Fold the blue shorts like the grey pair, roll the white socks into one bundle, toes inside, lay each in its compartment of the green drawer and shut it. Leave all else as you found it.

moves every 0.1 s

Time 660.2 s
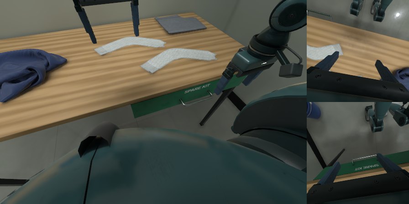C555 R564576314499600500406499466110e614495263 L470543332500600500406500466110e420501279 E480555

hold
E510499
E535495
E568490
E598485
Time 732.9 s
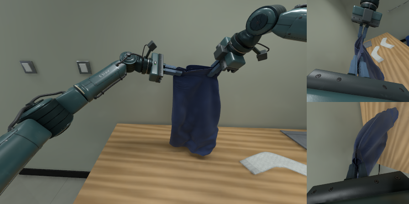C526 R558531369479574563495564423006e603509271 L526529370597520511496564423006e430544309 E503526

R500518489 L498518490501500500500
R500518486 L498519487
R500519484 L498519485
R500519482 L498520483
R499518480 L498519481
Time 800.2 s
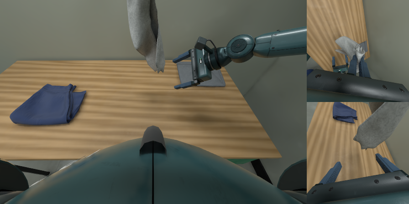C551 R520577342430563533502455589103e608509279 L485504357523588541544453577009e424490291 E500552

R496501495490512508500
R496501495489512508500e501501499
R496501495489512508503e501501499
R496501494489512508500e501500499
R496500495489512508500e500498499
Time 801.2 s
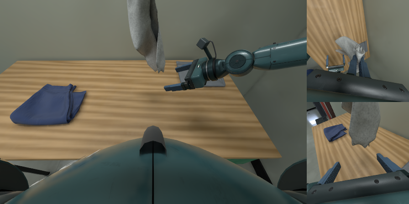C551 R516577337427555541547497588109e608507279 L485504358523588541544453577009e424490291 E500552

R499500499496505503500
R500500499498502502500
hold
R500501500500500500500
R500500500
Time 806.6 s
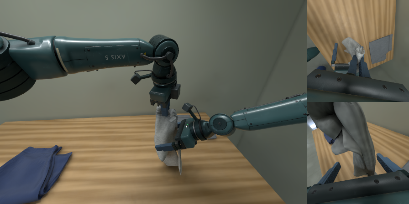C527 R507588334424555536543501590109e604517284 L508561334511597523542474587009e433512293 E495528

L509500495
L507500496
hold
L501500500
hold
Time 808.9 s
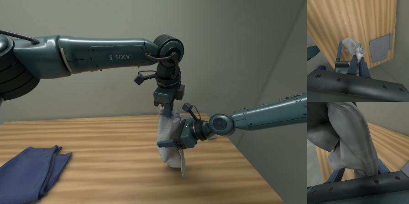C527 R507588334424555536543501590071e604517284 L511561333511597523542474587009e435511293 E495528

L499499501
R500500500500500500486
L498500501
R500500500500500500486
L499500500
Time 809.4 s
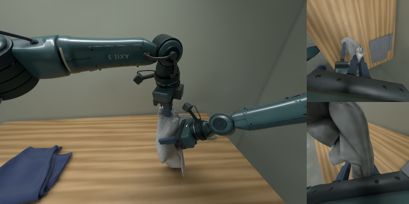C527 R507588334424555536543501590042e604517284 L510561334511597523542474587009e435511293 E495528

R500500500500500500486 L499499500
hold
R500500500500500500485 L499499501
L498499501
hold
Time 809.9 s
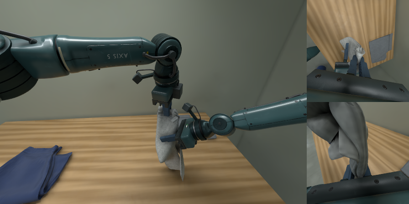C527 R507588334424555536543501590018e604517284 L509561334511597523542474587009e434511293 E495528

L499499500
L499497501
L498494501
L498492501
L498490501501500500500
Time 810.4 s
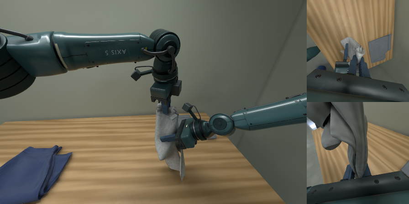C527 R507588334424555536543501590018e604517284 L508558334511597523541474587009e434511292 E495528

L498489501502500499500
L497487501
L497485502501499499500
L497483502502499499500
L497483502502500499500
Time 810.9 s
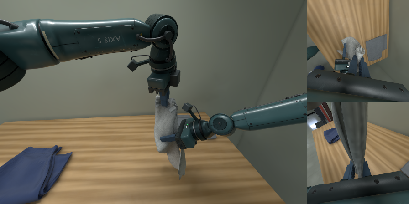C527 R507588334424555536543501590018e604517284 L507550335513595527541470586009e433508290 E495528

L497483502502500499500
L498483502502500499500
L498482502502500499500
L498483502502499499500
L497484501502499499500
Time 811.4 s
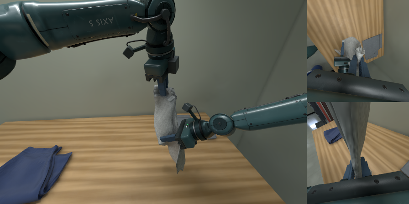C527 R507588334424555536543501590018e604517284 L506541336515594531540466585009e432505288 E495528

L498485501502500499500
L498486501
L498488501501500499500
L499490501
L499492501501499500500
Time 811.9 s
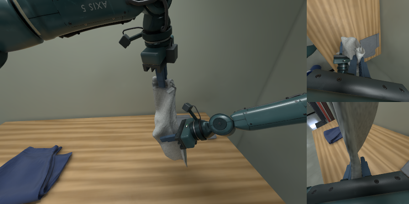C527 R507588334424555536543501590018e604517284 L505535337516593533540464584009e432502287 E495528

L499495501501499500500
hold
hold
L500500500
hold
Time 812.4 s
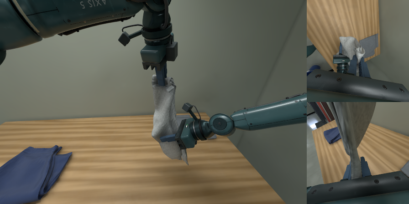C527 R507588334424555536543501590018e604517284 L504533337516593534540463584009e432502286 E495528

hold
hold
hold
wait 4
L499497501
L497494501501500499500
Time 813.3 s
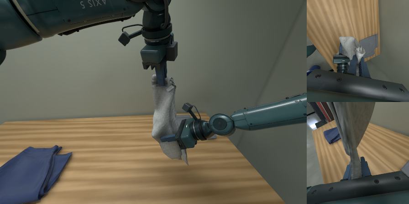C527 R507588334424555536543501590018e604517284 L504533337516593534540463584009e432502286 E495528

L496492502
L495491503
L495489503501500499500
R500500500500500500497 L495488503
R500500500500500500509 L493487503502500499500
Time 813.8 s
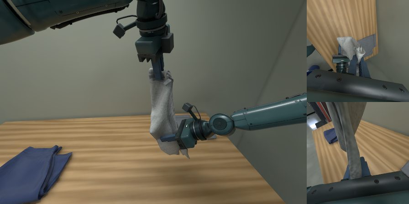C527 R507588334424555536543501590015e604517284 L502528339517592535540461583009e430501285 E495528

L493487503
L493487504501499500500
R500500500500500500497 L494487504501499500500
L495488503502500499500
R500500500500500500492 L494489503
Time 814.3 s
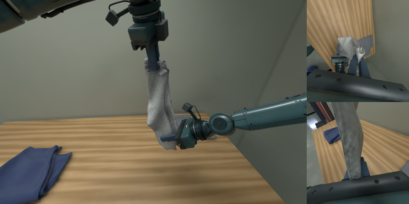C527 R507588334424555536543501590014e604517284 L498521341518591538539458582009e429499284 E495528

L495490503501500499500
R500500500500500500509 L496491502
L496492502501499500500
L497494502
L499497501501500499500
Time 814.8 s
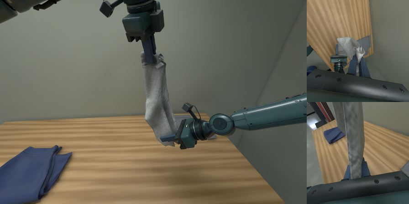C527 R507588335424555536543501590016e604517284 L496517342518590539539457581009e430498283 E495528

hold
hold
hold
hold
hold
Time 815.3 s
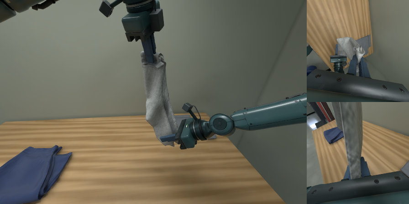C527 R507588334424555536543501590016e604517284 L496516342519590540539456581009e429498283 E495528

hold
hold
hold
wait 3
L498501501
L496503502
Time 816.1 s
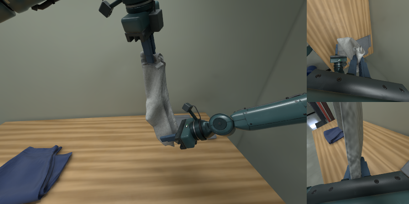C527 R507588334424555536543501590016e604517284 L496517342519590540539456581009e429498283 E495528

L494505503
R500500500500500500503 L493506503
L493507503
L493506503
L494505503
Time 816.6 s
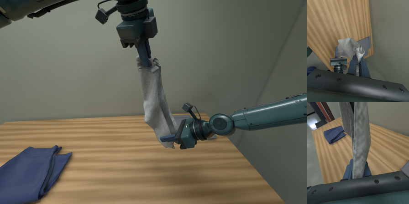C527 R507588334424555536543501590019e604517284 L492520343519590540539456581009e425500283 E495528

L495504503
hold
hold
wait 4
R500500500500500500491
hold
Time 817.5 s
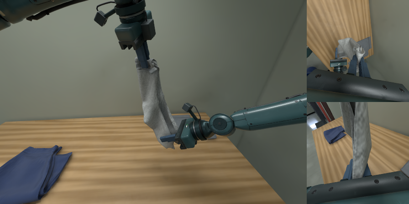C527 R507588334424555536543501590013e604517284 L491521344519590540539456581009e424500284 E495528

hold
hold
R500500500500500500495
hold
hold
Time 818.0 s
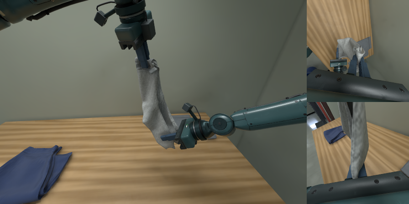C527 R507588334424555536543501590004e604517284 L491521344519590540539456581009e424500284 E495528

hold
hold
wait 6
R500500500505496498500 L499501500499500499500
R500500500511492495500 L499501500498500499500
R500500500517488492500 L499502501498499498500
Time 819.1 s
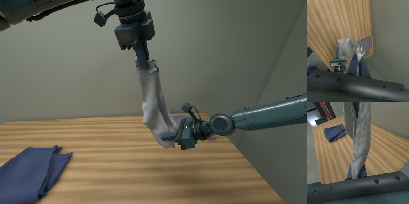C527 R507588334424555535537492592004e604518284 L491521344520590538538457582009e424501284 E495528

R500500500522484490500 L499502500497499497500
R500500500524482489500 L499503500497500496500
R500500500525482489490 L499503500497500496500
R500500500525482489500 L499504500497500497500
R500500500525482489500 L500504500496499497500
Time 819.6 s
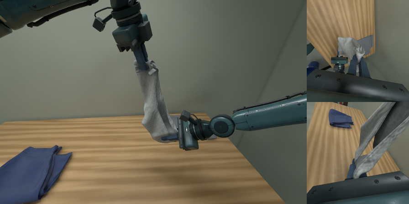C527 R507588334424555535502448585004e604517284 L490523344525591534536459584009e422503285 E495528

R500500501526482489500 L500504500496499496500
R500500501526482489500 L500504500497500496500
R500500500525482488500 L499504500497500496500
R500500499525482488500 L499505500497499497500
R500500500525481489500 L500505500497499497500
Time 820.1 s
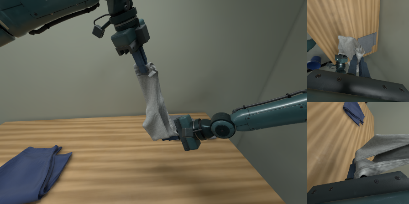C527 R507588334424555536464419547004e603516284 L490525344531591528533462587009e420505286 E495528

R500500500525481489500 L500505500496499496500
R501500500525482489500 L501505500496499496500
R499500500525482489500 L500505500497499496500
R500500500525482488500e495493500 L500505499497500496500
R501500501525482488500 L501506499497500496500
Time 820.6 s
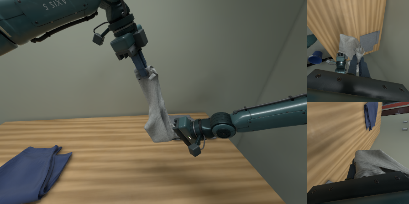C527 R507588334424555535439421491004e604518284 L490528344537590522530466589008e418508288 E495528

R500500500525482489500 L501507500497499496500
R500500500525482489500 L501507500497499496500
R500500500525482489500 L501507499497499496500e495503500
R500500500526482488500 L501507499497499496500
R500500500526482488500 L501507499497499496500
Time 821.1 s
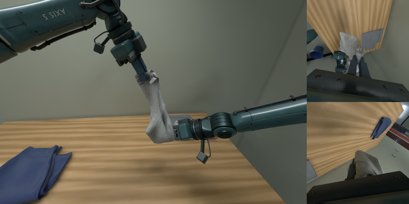C527 R507588334424555536437453439004e605518284 L491532344543589518526468591008e416511288 E495528

R501500501525482489500 L502507499496499496500
R500500501523483490500 L502506500497499496500
R500500500520485490500 L501505500498499496500
R500500500516489492500 L501505499498500497500
R500500500511492495500 L500503500498500498500
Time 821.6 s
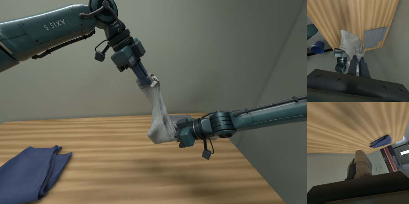C527 R507588335424555536452491413004e604517284 L492535343548587515524471593008e413514289 E495528

R500500500506495498500
L500500500
hold
hold
hold
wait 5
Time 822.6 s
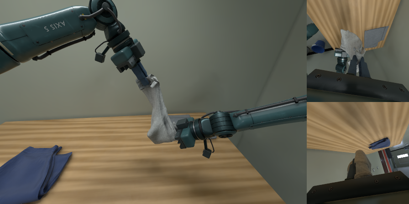C527 R507588335424554535457499410004e603517284 L492536343549586513524472593008e413515289 E495528

hold
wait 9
R500500500506496497500 L501501500
R500500500513491494500 L501503500499500499500
R500500500519486491500 L501505499499500498500
R500500500523483489500 L501505499499500498500
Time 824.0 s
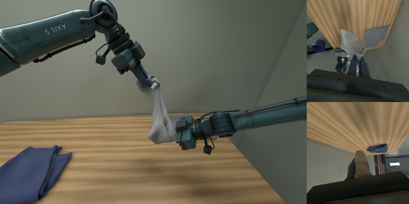C527 R507588335424555535469517407004e603517284 L492537343550586513524472593008e413516290 E495528

R500500500526481488500 L502506499499501498500
R500500500528481488500 L503506499499501498500
R500500500528481488500 L502506499499501498500
R500500500527480488500 L502506499499500498500
R500500500527480487500 L501506499499500498500
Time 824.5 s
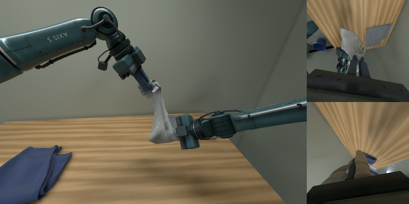C527 R507588335424555535514567427004e604517284 L493540343553584510524473593008e411518290 E495528

R500500500528480487500 L501505499499501498500
R500500500528480488500 L501504499499501498500
R500500500527480488500 L501504499498500498500
R500500500527481488500 L501505500498500498500
R500499500527481488500 L501505500499501497500
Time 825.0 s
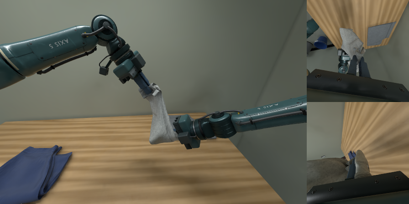C527 R507588334424554536551584480004e604517284 L494543342556582508525474593008e410521291 E495528

R500500500528480487500 L502505499499501497500
R500500500528480487500 L502506498
R500500500527480488500 L502506499499500498500
R500500500527480488500 L503507499499501498500
R500500500527481488500 L503507499498501498500
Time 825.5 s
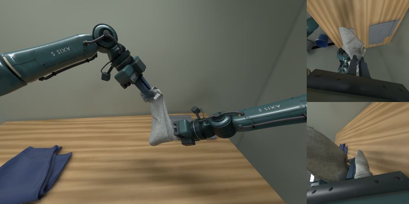C527 R507588335424555535565563542004e604517284 L495547341559580505526475593008e409524292 E495528

R500500500528481488500 L503507498498500498500
R500500500528480487500 L503507498499500498500
R499500500527480488500 L502507499499501498500
R499500500525482489500 L502507499499501498500
R500500500522484490500 L502507499499500498500
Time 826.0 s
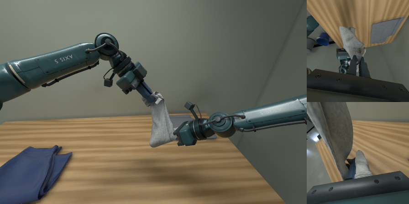C527 R507588335424554536552518583004e604517284 L497551340562578502527476593008e408527292 E495528

R500500499518488492500 L502505499499500498500
R500500500513491494500 L501503500
R500500500507495497500
hold
hold
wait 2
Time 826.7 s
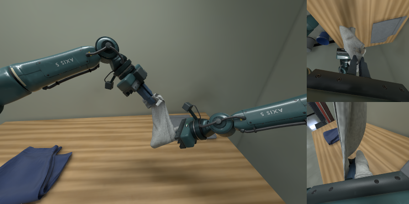C527 R507588335424554536543501590004e604517284 L497552340563577502527476593008e408529293 E495528

hold
R500500500503498498500 L502501502
R500500500507495497500 L504503504499500500500
R500500500510492495500 L506505507
R500500500512491494500 L508507509499501500500
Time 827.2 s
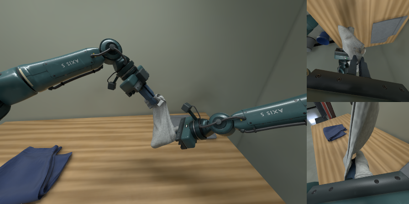C527 R507588335424555535535489593004e604517284 L499554343563578501527477593008e410529294 E495528

R500500500514490494500 L509507509499501500500
R500500500515490494500 L509508508498500501500
R500500500515489493500 L509509508
R500500499515489493500 L509509507499500500500
R500500500515489493500 L508509507499501500500
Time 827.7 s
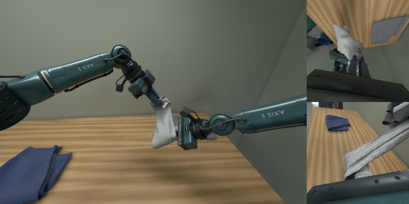C527 R507588335424555536514461591004e604517284 L504558347562578498529479593008e417531297 E495528

R500500500515490494500 L508509506499501501500
R500500500515490494500 L508509505498500501500
R500500499514489493500 L508509505
R500500500514489493500 L507509505499501500500
R500500500515490493500 L507509504499501500500
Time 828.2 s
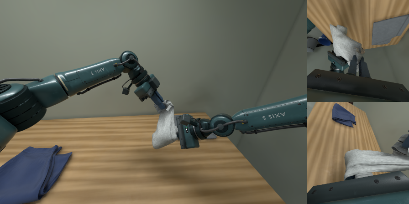C527 R507588335424555535493440579004e604518284 L508563349561579495531481593008e424533299 E495528

R500500500515490494500 L507508504498500501500
R499500499515489494500 L507508503
R500501500515489493500 L507508503499500500500
R500500500515490493500 L507509502499501500500
R500500500515490493500 L506509501498501500500
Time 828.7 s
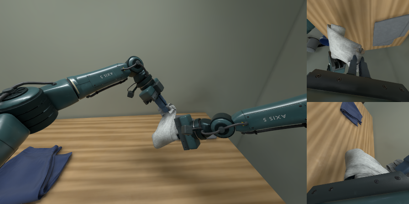C527 R507588335424554536469422554004e604517284 L512568351560579492533484593008e429536300 E495528

R500500499515489493500 L506509500
R500500499514489493500 L505509500499500501500
R500500499514490493500 L505510499499500501500
R500500500515490494500 L505510498498500501500
R499500500516489494500 L505509498
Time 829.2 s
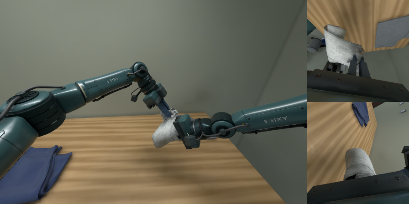C527 R507588335424555536453416528004e604517284 L514573350559580489535487593009e432538301 E495528

R500500500515489493500 L505509498499500500500
R500500499515489493500 L504509497499500500500
R500500499515490493500 L503509496499500500500
R499499499515490493500e495492501 L503508496499500501500
R499499500514490493500 L502507497
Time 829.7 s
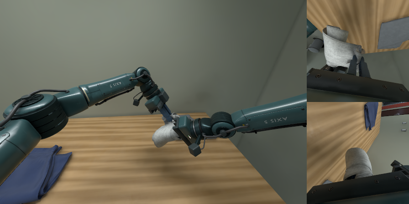C527 R507588335424555536439421492004e604517284 L516578347558580486536490593009e433540301 E495528

R500500500512491495500 L503506497499500500500
R500499500510493496500e498497500 L502505498
R500499499508495497500 L502504499
R499498499 L501502500500499500500
hold
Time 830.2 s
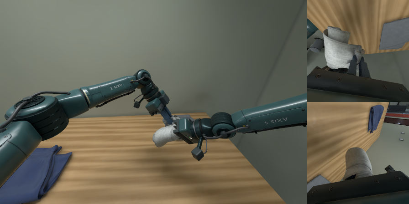C527 R507588335424554536436427476004e603516284 L517580346558580485537491592009e433541301 E495528

hold
hold
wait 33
L502501502500499500510
L503502502
L504503503
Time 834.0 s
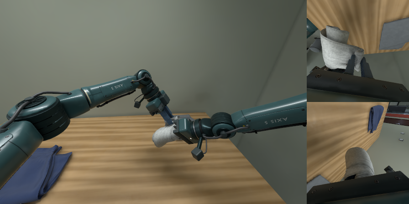C527 R507588334424554536436427476004e603516284 L517580347558580485537491593019e434541301 E495528

L503502503501500500509
L503502503
L503502502500500500509
L503503503
L503502503500500500509
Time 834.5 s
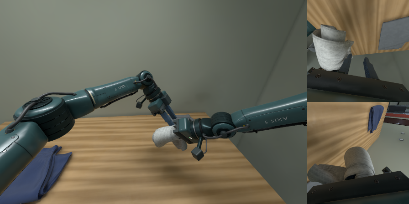C527 R507588335424554536436427476004e603515284 L519581348558580485537491592036e437542302 E495528

L502502503
L501500503500500500504
L500498503
L498495503500500500504
L496491504
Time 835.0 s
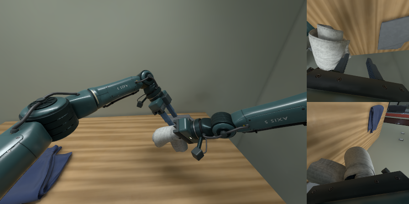C527 R507588335424554536436427476004e602515284 L519581350558580485537491592053e439542302 E495528

L494487505500500500504
L493485504
L492485503500500500503
L491488502
L491491501500500500509
